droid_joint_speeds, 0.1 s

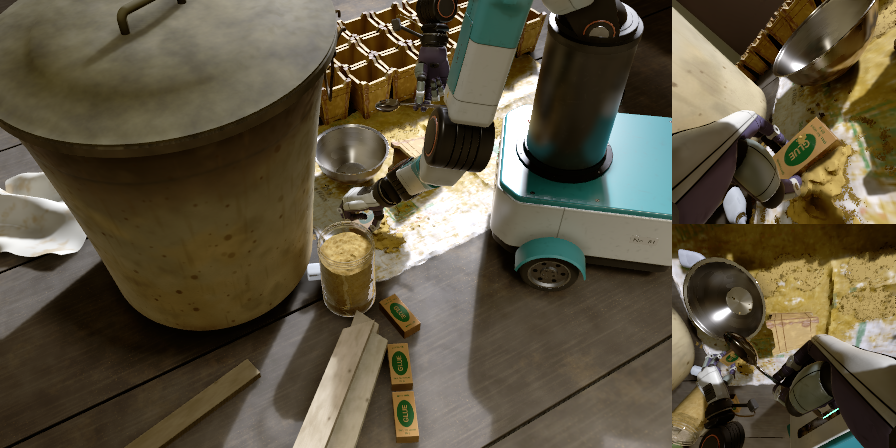R joints 44 59 -85 108 62 -23 136, 318 -106 226, 3 95 -30, -10 -29 -95, 0, tips 16 41 121, 24 54 121, 6 55 123, -8 29 64, -17 31 56. L joints 36 23 -76 61 132 34 -83, 421 106 30, 9 10 -99, -95 32 -6, 36, tips 15 -19 122, 24 -71 123, 6 -71 122, -8 -28 65, -16 -31 57. Torso joints 5. Camera 183 1193 1204, 18 -67 -72, -98 -22 -4

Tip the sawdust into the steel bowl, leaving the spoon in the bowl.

[0.00, 0.00, 0.00, 0.00, 0.00, 0.00, 0.00, 1.00, 0.000, 0.000, 0.000, 0.000, 0.000, 0.000, 0.000, 0.000, 0.000, 0.000, 0.000, 0.000, 0.000, 0.000, 0.000, 0.01, 0.30, -0.02, 0.66, 0.68, 0.27, -0.57, 0.76, 0.000, 0.000, 0.000, 0.000, 0.000, 0.000, 0.000, 0.000, 0.000, 0.000, 0.000, 0.000, 0.000, 0.000, 0.000, 0.000]
